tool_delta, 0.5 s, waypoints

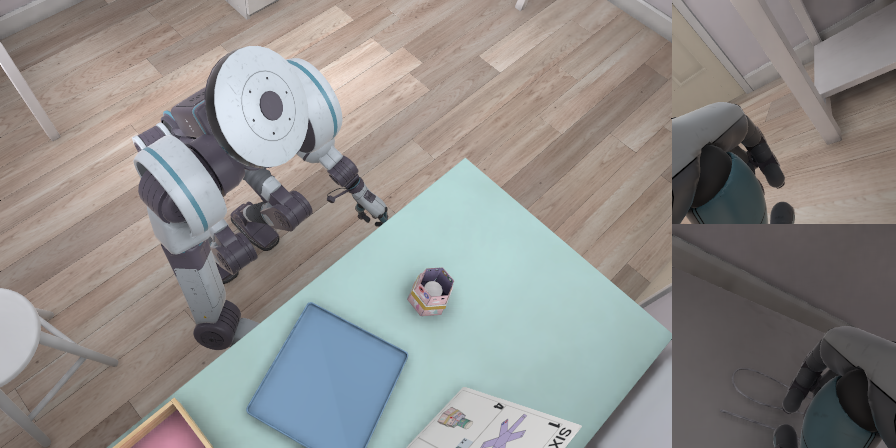R 235 1830 259, 3 99 -12, 32 -12 -94, 4, tips 24 40 133, 27 76 135, 9 54 93. L 235 1749 941, 15 99 -7, -88 16 45, 7, tips 24 -39 133, 26 -78 135, 9 -54 93. Base. Camera 1932, 5 88 47, 100 -6 0

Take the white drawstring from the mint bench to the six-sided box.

R500495526508500499501t500500499i500500500m500500500 L500500500500500500501t500500500i500500500m500500501 B500500500
